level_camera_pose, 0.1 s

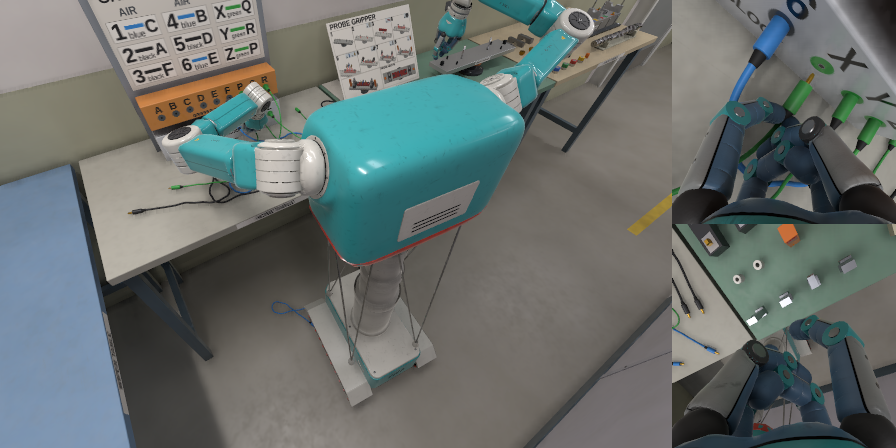R 347 479 1102, -15 98 14, 71 20 -67, 0, tips 0 18 96, 15 0 123, 0 -16 67, -15 0 123. L -287 702 1001, -27 83 48, -42 -55 72, 0, tips 0 -18 96, 8 0 120, 0 16 68, -6 0 120. Base. Camera 1597, 1 78 62, 100 -1 0
R587620525485598514571520433000t500500500i500500500m500500500r500500500 L428676500473583548458445572000t500500500i500500500m500500500r500500500 B500500500

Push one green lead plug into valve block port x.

Rt500506489m500500508 L427675502473583549459444572000t500494489i487500492m500501508r514500492
